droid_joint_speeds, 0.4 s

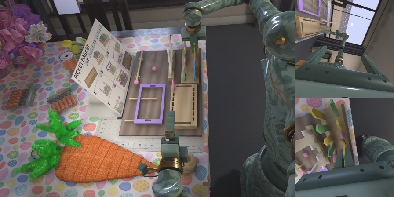R joints 111 84 -92 117 -126 113 -94, 432 -419 121, 0 -1 -100, -100 1 0, 5. L joints 93 71 -76 110 -22 60 -11, 484 159 304, 0 -100 0, 1 0 100, 110. Torso joints 194. Base. Camera 390 654 1011, 20 -64 -74, -98 -11 -16

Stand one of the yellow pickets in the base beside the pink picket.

[0.34, -0.21, 0.25, -0.04, -0.12, 0.76, -0.24, 1.00, 0.00, 0.00, 0.00, 0.00, 0.00, 0.00, 0.00, 0.00, 0.000, 0.000, 0.000, 0.000]
